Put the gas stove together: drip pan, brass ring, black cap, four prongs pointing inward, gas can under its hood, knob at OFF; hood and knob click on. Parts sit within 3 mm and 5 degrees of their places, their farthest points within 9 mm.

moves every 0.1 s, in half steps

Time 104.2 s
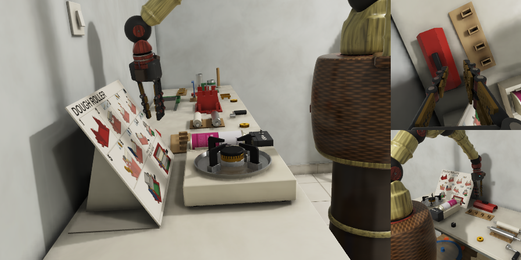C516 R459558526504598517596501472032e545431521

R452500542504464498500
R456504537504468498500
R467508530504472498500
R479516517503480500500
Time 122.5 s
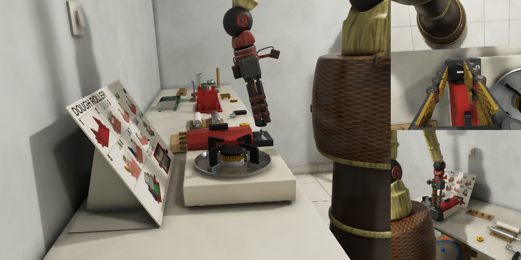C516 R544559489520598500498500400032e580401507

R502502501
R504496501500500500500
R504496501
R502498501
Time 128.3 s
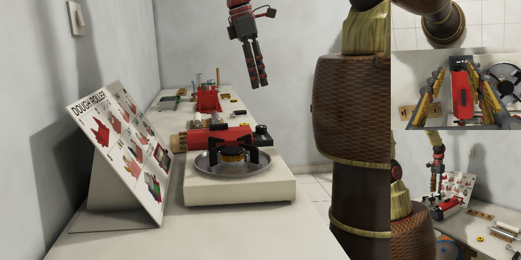C516 R542531489520598500499500400048e595386512

done
